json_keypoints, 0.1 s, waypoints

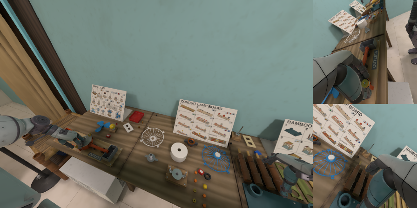R 494 -430 990, -7 0 -100, 100 0 -7, 119, tips 21 -14 152, 30 130 154, 6 130 154. L 323 699 879, 1 1 -100, -51 86 0, 29, tips 21 -33 153, 34 -82 154, 9 -83 154. Base. Camera 125 29 1553, 76 27 -60, 34 -94 0
{"right": {"points": [502.7, -429.5, 1110.1, 424.6, -429.9, 995.6, 563.2, -430.2, 985.3], "thumb": [21.3, -13.6, 151.9], "index": [29.9, 129.7, 153.6], "middle": [5.7, 130.3, 154.5]}, "left": {"points": [322.1, 698.0, 998.8, 310.5, 720.1, 878.9, 335.7, 677.8, 878.8], "thumb": [21.3, -33.0, 152.9], "index": [33.7, -82.2, 154.2], "middle": [9.0, -82.9, 154.3]}, "base": [0.0, 0.0, 0.000]}

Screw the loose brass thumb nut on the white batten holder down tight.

{"right": {"points": [501.7, -429.7, 1110.0, 424.2, -429.9, 995.0, 562.8, -430.3, 985.5], "thumb": [21.2, -13.5, 151.9], "index": [30.0, 129.5, 153.6], "middle": [5.7, 130.2, 154.5]}, "left": {"points": [322.9, 698.2, 999.3, 313.6, 716.2, 879.4, 334.0, 682.0, 879.3], "thumb": [21.3, -38.0, 152.9], "index": [33.6, -79.3, 154.1], "middle": [9.0, -77.8, 154.3]}, "base": [-0.4, -0.2, 0.000]}
